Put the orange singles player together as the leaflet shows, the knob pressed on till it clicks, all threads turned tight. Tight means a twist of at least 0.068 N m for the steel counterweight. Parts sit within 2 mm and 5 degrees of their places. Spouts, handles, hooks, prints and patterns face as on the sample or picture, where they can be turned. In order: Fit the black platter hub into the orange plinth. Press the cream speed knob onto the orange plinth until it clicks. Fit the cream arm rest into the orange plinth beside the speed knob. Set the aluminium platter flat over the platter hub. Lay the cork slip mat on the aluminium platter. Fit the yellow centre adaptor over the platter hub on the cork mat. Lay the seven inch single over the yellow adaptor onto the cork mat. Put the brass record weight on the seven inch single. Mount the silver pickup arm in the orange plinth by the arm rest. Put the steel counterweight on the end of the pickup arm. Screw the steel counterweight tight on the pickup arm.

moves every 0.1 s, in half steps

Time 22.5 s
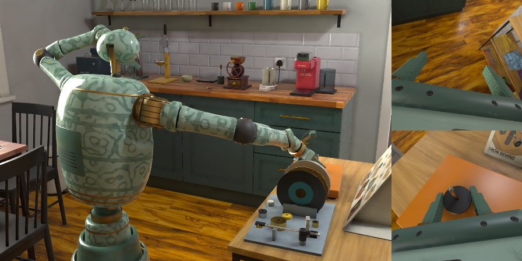C516 R625664687572564528537500407050e538605622 L422571787558574535552500415110e322555759

hold
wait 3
R499500498500500500512
hold
hold
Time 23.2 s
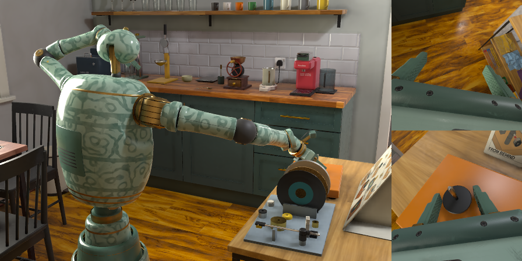C516 R625664687572564528537500407062e538605622 L422571787557574535552500415110e323555759

hold
hold
R499494498
R496488498
R485478495
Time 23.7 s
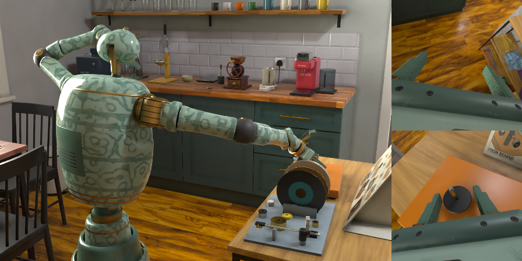C516 R624663687572564528537500407062e538605621 L422571787557574535552500415110e323555759

R475470489
R459470480500502500500
R440474470500506500500
R424482460500508500500
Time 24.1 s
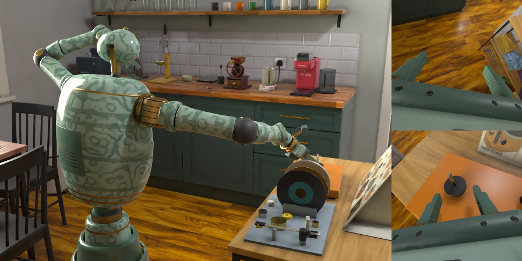C516 R614657682573563526534499406062e537601610 L422571787557574535552500415110e323555759

R415492452500510500500
R409500446500510500500
R408504441500510500500
R410508437498512501500
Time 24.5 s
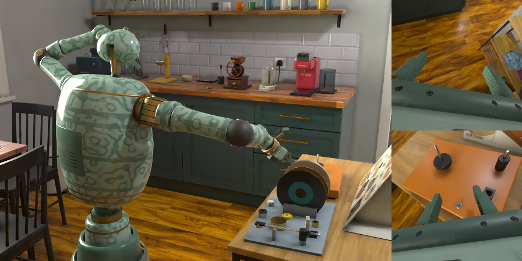C516 R594656670575563521527500404062e532599594 L422571787558574535552500415110e323555759

R410510435500514503474
R415510431500516503500
R419512427498520501500
R426514419498524501500
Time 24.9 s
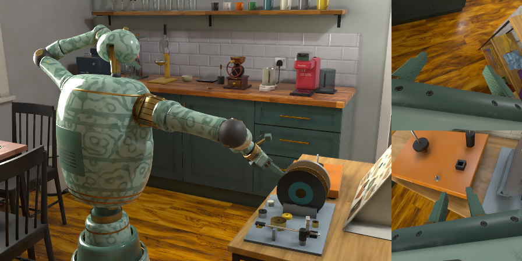C516 R576659654577563511514500401036e525595583 L422571787558574535552500415110e322555759

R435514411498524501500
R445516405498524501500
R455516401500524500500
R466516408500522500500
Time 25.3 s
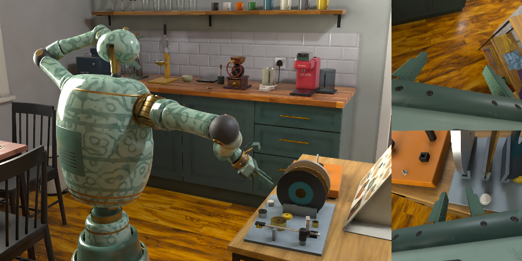C516 R565662634577563498497500400036e518590573 L422571787558574535552500415110e322555759

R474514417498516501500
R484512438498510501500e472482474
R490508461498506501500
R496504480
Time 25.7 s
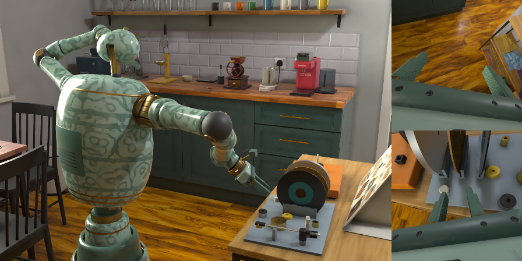C516 R562664622577564492490499400036e512586568 L422571787558574535552500415110e322555759

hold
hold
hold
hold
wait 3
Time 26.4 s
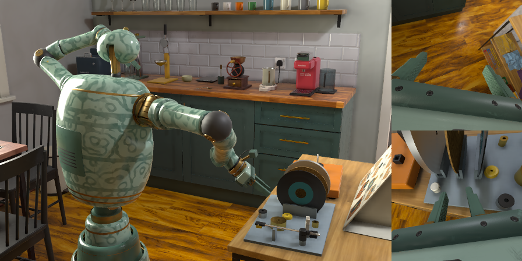C516 R562664622576564492490499401036e512585568 L422571787557574535552500415110e323555759

R503506513
R508510528
R513514546
R515516558
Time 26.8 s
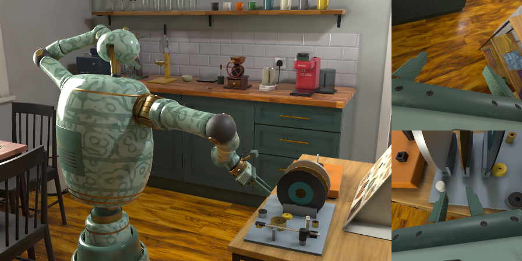C516 R563666627576564492490499401036e517589572 L422571787557574535552500415110e323555759

R510514552
R505508537
R503502519
hold
